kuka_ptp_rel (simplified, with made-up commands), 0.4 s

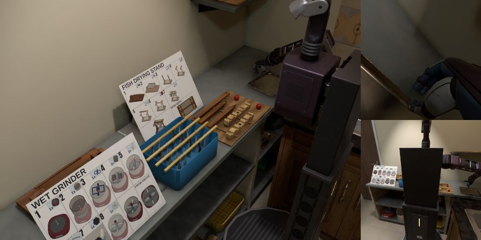R joints 53 78 -90 74 -132 15 -138, 459 -544 38, 7 -17 -98, 98 -17 10, 17, tips 13 25 105, 20 54 105, 5 54 105, -8 34 56, -18 33 50. Torso joints 705. Base. Camera -299 1182 1079, 48 -64 -60, -79 -61 1

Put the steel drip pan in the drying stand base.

PTP_REL {A1 -2.35, A2 -2.17, A3 0.25, A4 -3.40, A5 -1.21, A6 -2.65, A7 1.20}
GRIP(17.1)
